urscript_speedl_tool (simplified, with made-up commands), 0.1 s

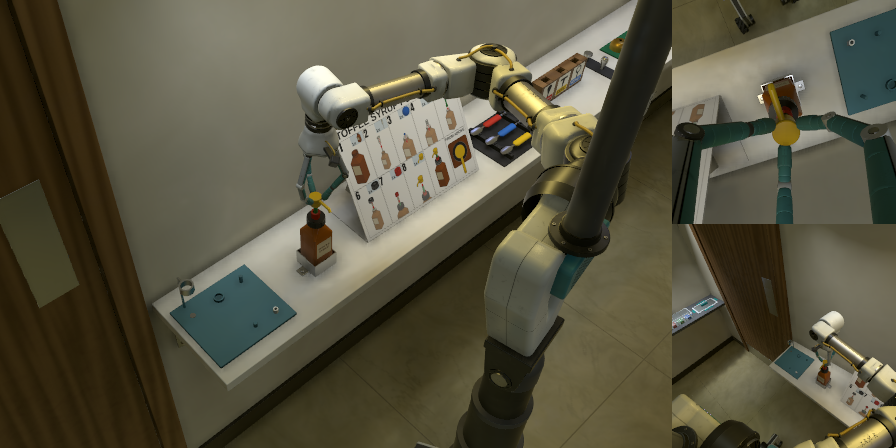R -32 1186 1199, -4 100 -1, -99 -4 11, 24, tips 0 -16 198, 17 11 199, -16 10 199. Base. Camera 1410, 1 73 68, 100 -1 0

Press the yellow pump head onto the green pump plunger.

speedl(in_tool([0.000, 0.000, 0.000, 0.00, 0.00, 0.00]), a=5)
rq_move(218)
set_thumb([0.000, -0.015, 0.001])
set_index([0.000, 0.000, 0.000])
set_middle([0.000, 0.000, 0.000])
set_base([0.000, 0.000, 0.00])
